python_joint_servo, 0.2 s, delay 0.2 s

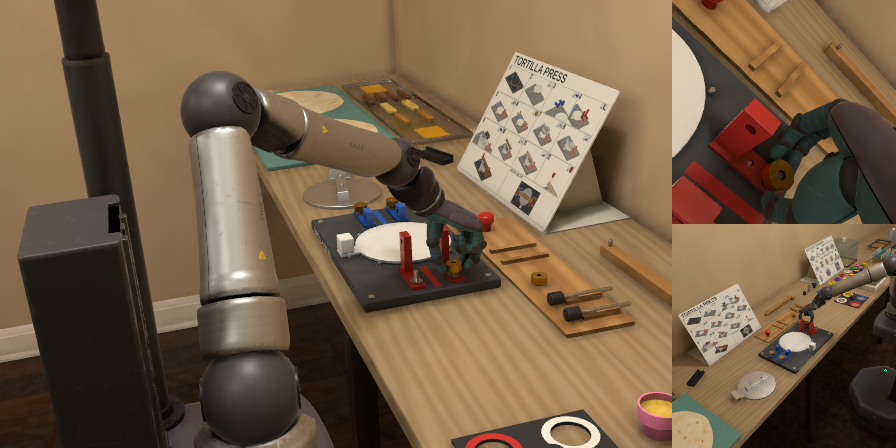R joints -83 38 -46 92 6 31 37, 466 401 49, -1 -1 -100, 99 16 -2, 29, tips 15 25 124, 24 68 125, 6 69 125, -9 40 61, -22 40 56. Torso joints 582. Base. Camera -12 -822 682, 20 90 -39, 97 -25 -7
arm.servo_j([-1.446, 0.655, -0.800, 1.597, 0.102, 0.546, 0.644])
arm.gripper.move(0.029)
arm.move_thumb(0.015, 0.025, 0.124)
arm.move_index(0.024, 0.068, 0.125)
arm.move_middle(0.006, 0.069, 0.125)
arm.move_ring(-0.009, 0.040, 0.061)
arm.move_little(-0.022, 0.040, 0.056)
torso.move(0.582)
base.move(0.000, 0.000, 0.000)

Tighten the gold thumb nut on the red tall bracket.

arm.servo_j([-1.001, 0.495, -0.299, 1.661, 0.193, 0.374, -0.028])
arm.gripper.move(0.021)
arm.move_thumb(0.014, 0.029, 0.124)
arm.move_index(0.024, 0.065, 0.125)
arm.move_middle(0.006, 0.064, 0.125)
arm.move_ring(-0.010, 0.041, 0.066)
arm.move_little(-0.022, 0.039, 0.060)
